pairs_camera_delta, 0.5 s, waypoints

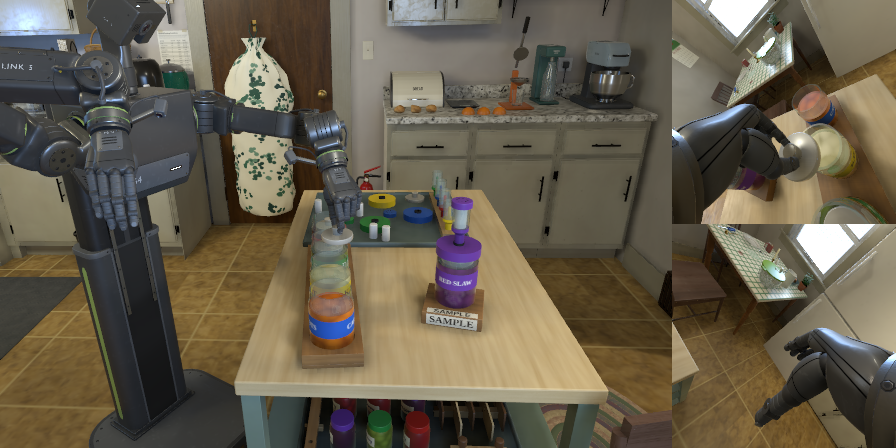R -307 -23 737, 3 92 39, 32 37 -87, 81, tips 13 -10 103, 18 89 104, 3 90 105, -11 90 102, -24 88 86. L 4 5 993, 3 92 40, -37 -36 86, 9, tips 13 -23 104, 13 -51 105, 5 -38 53, -8 -35 48, -18 -34 43. Base. Camera 1447, -2 -92 -39

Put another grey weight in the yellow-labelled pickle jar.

R: position x=+0 y=+0 z=+0 | L: position x=-17 y=+31 z=-8 rotation rx=-0.2 ry=+0.0 rz=+0.1 grip=-9 thumb thumb_x=+1 thumb_y=-18 thumb_z=-6 index index_x=+3 index_y=+17 index_z=-7 middle middle_x=+0 middle_y=+0 middle_z=+0 ring ring_x=+0 ring_y=+0 ring_z=+0 little little_x=+0 little_y=+0 little_z=+0
